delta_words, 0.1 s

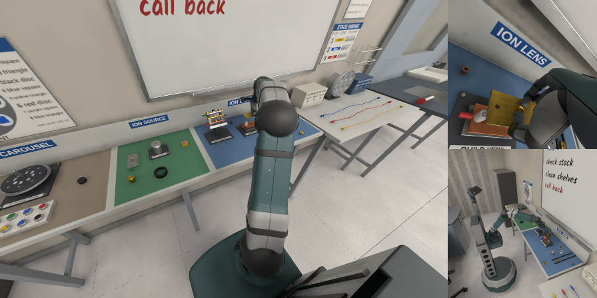R 169 461 772, 6 100 0, 4 0 100, 4, tips 19 34 107, 19 60 109, 6 45 63. Base. Head -27 44. Camera 566, 0 69 72, 100 0 0

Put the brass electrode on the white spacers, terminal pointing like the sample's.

R down 3 ccw 1 tipright 1 close 4t501520486i504479485m500499501 B500500500
